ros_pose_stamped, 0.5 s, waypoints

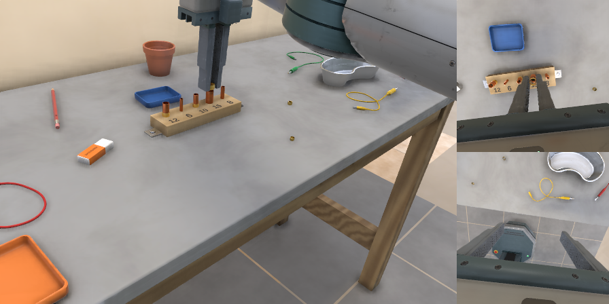R 567 -171 1070, 0 0 -100, 0 -100 0, 128. L 824 131 914, 5 0 -100, 0 -100 0, 16. Camera 303 601 1194, 59 -61 -52, -68 -73 8
right_pose: {position: {x: 0.5666, y: -0.1712, z: 1.0703}, orientation: {x: 1.000, y: 0.000, z: -0.001, w: 0.000}}
right_gripper: {position: 0.1280}
left_pose: {position: {x: 0.8243, y: 0.1312, z: 0.9139}, orientation: {x: -1.000, y: 0.002, z: -0.025, w: 0.001}}
left_gripper: {position: 0.0158}

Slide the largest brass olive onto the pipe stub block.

right_pose: {position: {x: 0.5666, y: -0.1717, z: 1.0702}, orientation: {x: 1.000, y: 0.000, z: 0.000, w: 0.001}}
left_pose: {position: {x: 0.8251, y: 0.1307, z: 0.9069}, orientation: {x: -1.000, y: 0.003, z: -0.023, w: 0.000}}
left_gripper: {position: 0.0000}
